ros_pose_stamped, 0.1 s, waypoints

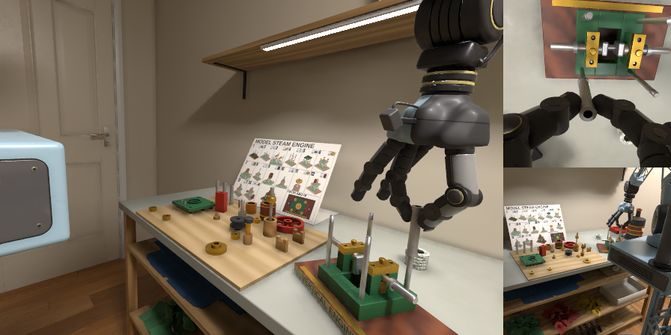R 582 -295 984, 4 7 -100, 52 85 8, 8, tips 0 -17 175, 30 99 175, 0 14 177, -30 99 175. Camera 132 -349 1096, 73 66 -15, 68 -74 5
pose: {position: {x: 0.5822, y: -0.2947, z: 0.9838}, orientation: {x: 0.268, y: 0.963, z: 0.037, w: 0.010}}
gripper: {position: 0.0080}
thumb: {thumb_x: 0.0000, thumb_y: -0.0173, thumb_z: 0.1746}
index: {index_x: 0.0303, index_y: 0.0990, index_z: 0.1750}
middle: {middle_x: 0.0000, middle_y: 0.0140, middle_z: 0.1771}
ring: {ring_x: -0.0303, ring_y: 0.0986, ring_z: 0.1751}

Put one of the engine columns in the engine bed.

pose: {position: {x: 0.5828, y: -0.2948, z: 0.9458}, orientation: {x: 0.265, y: 0.963, z: 0.040, w: 0.012}}
gripper: {position: 0.0000}
thumb: {thumb_x: 0.0000, thumb_y: 0.0116, thumb_z: 0.1588}
index: {index_x: 0.0303, index_y: 0.0989, index_z: 0.1751}
middle: {middle_x: 0.0000, middle_y: -0.0294, middle_z: 0.1489}
ring: {ring_x: -0.0303, ring_y: 0.0982, ring_z: 0.1752}
